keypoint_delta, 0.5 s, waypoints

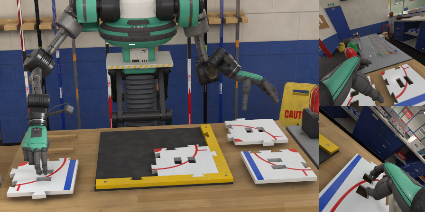R -388 728 1336, 0 100 -5, 8 -4 -100, 27, tips 14 26 124, 23 67 125, 6 68 125, -10 40 66, -21 39 60. L 347 596 1545, 22 88 -43, -97 19 -13, 96, tips 15 12 123, 21 -106 124, 4 -106 125, -13 -107 122, -28 -104 102. Base. Camera 785, -1 36 93, 100 2 0

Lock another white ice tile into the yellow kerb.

R500524501502500495501500504t500500500i500499500m500500500r500500499l500500500 L501499501502501500501500500m500500500 B500500500
